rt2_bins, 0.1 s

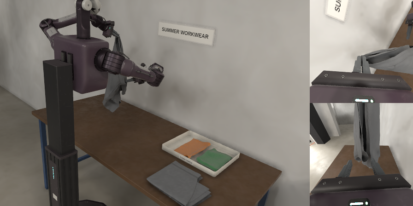R 564 146 1176, -15 92 -37, 99 16 0, 57. L 560 298 1483, 87 -3 -50, -49 -24 -84, 3. Base. Camera -802 -1220 1757, 72 59 -36, 65 -75 8

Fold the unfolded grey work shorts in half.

0 127 135 125 128 128 128 135 128 128 128 128 128 128 243 128 128 128
